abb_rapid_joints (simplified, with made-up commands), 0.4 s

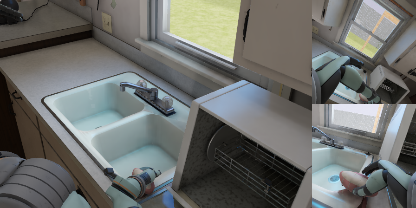R joints 3 38 -28 110 2 -62 118, 465 -262 45, 52 31 -80, 73 -64 22, 49, tips 13 13 106, 17 72 106, 4 76 105. L joints 61 61 -14 109 123 -72 103, 434 111 552, -21 -94 -27, -97 17 15, 81, tips 13 10 103, 18 -89 104, 3 -89 105. Torso joints 404. Camera -279 -526 811, 82 25 -52, 29 -96 1
T_ROB_R: MoveAbsJ [2.9,37.9,-27.9,110.3,1.9,-62.1,117.7], v10, fine, tool0;
T_ROB_R: g_MoveTo 48.6;
T_ROB_R: Set_thumb [13.1,12.5,106.0];
T_ROB_R: Set_index [17.3,71.8,106.4];
T_ROB_R: Set_middle [3.5,75.6,105.4];
T_ROB_L: MoveAbsJ [61.3,60.9,-14.0,108.7,123.2,-72.1,102.8], v10, fine, tool0;
T_ROB_L: g_MoveTo 80.6;
T_ROB_L: Set_thumb [12.7,10.2,103.3];
T_ROB_L: Set_index [17.8,-89.0,104.3];
T_ROB_L: Set_middle [3.4,-89.4,105.3];
Set_torso [403.8];

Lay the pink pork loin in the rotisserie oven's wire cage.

T_ROB_R: MoveAbsJ [4.6,36.6,-29.1,106.1,-0.3,-59.7,118.4], v50, fine, tool0;
T_ROB_R: g_MoveTo 67.4;
T_ROB_R: Set_thumb [12.7,-0.5,105.0];
T_ROB_R: Set_index [17.8,78.7,105.7];
T_ROB_R: Set_middle [3.5,78.8,105.3];
T_ROB_L: MoveAbsJ [61.2,60.9,-14.0,108.7,123.2,-72.1,102.8], v10, fine, tool0;
